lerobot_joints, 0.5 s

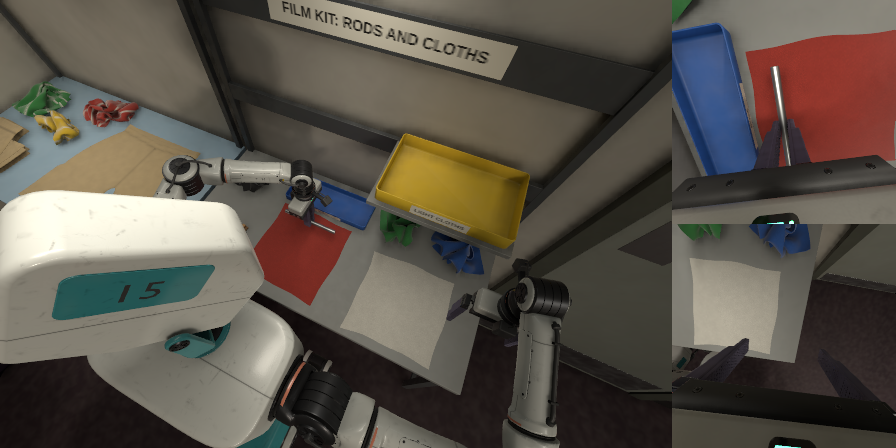R joints 155 88 -134 101 96 -110 14, 351 -504 212, 0 0 -100, 0 -100 0, 128. L joints 93 16 -101 77 -86 81 -31, 518 62 53, 0 0 -100, -100 3 0, 14. Torso joints 323. Base. Camera 77 -259 973, 44 22 -87, 43 -90 -1
{"right_j1.pos": 154.7, "right_j2.pos": 87.8, "right_j3.pos": -133.8, "right_j4.pos": 101.3, "right_j5.pos": 96.3, "right_j6.pos": -110.1, "right_j7.pos": 13.7, "right_grip.pos": 100, "left_j1.pos": 92.6, "left_j2.pos": 16.2, "left_j3.pos": -100.7, "left_j4.pos": 77.1, "left_j5.pos": -85.5, "left_j6.pos": 80.8, "left_j7.pos": -31.2, "left_grip.pos": 11, "t1.pos": 323.3, "forward.pos": 0.0, "left.pos": 0.0, "turn_left.pos": 0.0}

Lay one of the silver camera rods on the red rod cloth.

{"right_j1.pos": 154.7, "right_j2.pos": 88.0, "right_j3.pos": -133.8, "right_j4.pos": 101.4, "right_j5.pos": 96.2, "right_j6.pos": -110.0, "right_j7.pos": 13.7, "right_grip.pos": 100, "left_j1.pos": 89.1, "left_j2.pos": 15.3, "left_j3.pos": -102.0, "left_j4.pos": 75.4, "left_j5.pos": -87.8, "left_j6.pos": 77.8, "left_j7.pos": -31.4, "left_grip.pos": 0, "t1.pos": 325.4, "forward.pos": -0.1, "left.pos": 0.0, "turn_left.pos": 0.0}
